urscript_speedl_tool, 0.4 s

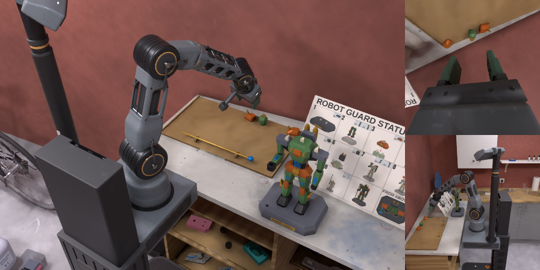R 129 905 1269, 19 88 43, -76 -14 63, 54. Base. Camera 1121, -2 64 77, 100 4 0

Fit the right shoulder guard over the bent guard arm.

speedl(in_tool([-0.073, 0.076, 0.146, 0.00, 0.23, -1.08]), a=5)
rq_move(109)
set_base([0.000, 0.000, 0.000])
